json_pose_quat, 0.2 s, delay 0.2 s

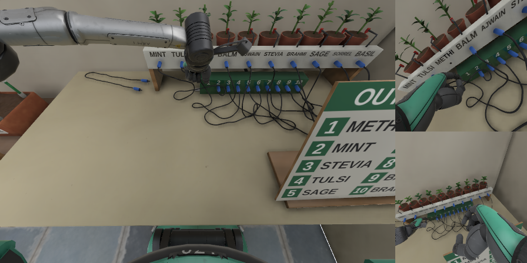R 365 -290 426, 21 61 -76, 83 -52 -20, 14, tips 17 26 106, 17 68 108, 6 43 74, -10 41 66, -22 39 60. L 573 -14 99, -2 -2 -100, -100 -7 2, 0, tips 33 -78 94, 29 -110 121, 5 -40 64, -10 -38 59, -22 -37 54. Base. Head 0 43. Camera 171 0 409, 57 0 -82, 0 -100 0
{"right": {"position": [0.365, -0.290, 0.426], "rotation": [0.242, -0.837, -0.425, -0.246], "gripper": 0.014, "thumb": [0.017, 0.026, 0.106], "index": [0.017, 0.068, 0.108], "middle": [0.006, 0.043, 0.074], "ring": [-0.010, 0.041, 0.066], "little": [-0.022, 0.039, 0.060]}, "left": {"position": [0.573, -0.014, 0.099], "rotation": [0.013, 0.733, -0.681, 0.002], "gripper": 0.000, "thumb": [0.033, -0.078, 0.094], "index": [0.029, -0.110, 0.121], "middle": [0.005, -0.040, 0.064], "ring": [-0.010, -0.038, 0.059], "little": [-0.022, -0.037, 0.054]}, "base": [0.000, 0.000, 0.000], "head": [0.001, 0.750]}

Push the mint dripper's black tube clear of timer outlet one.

{"right": {"position": [0.365, -0.289, 0.426], "thumb": [0.017, 0.027, 0.105], "ring": [-0.010, 0.040, 0.065], "little": [-0.021, 0.039, 0.060]}, "left": {"position": [0.576, -0.012, 0.101], "rotation": [0.003, 0.707, -0.708, -0.001], "thumb": [0.033, -0.079, 0.094]}}
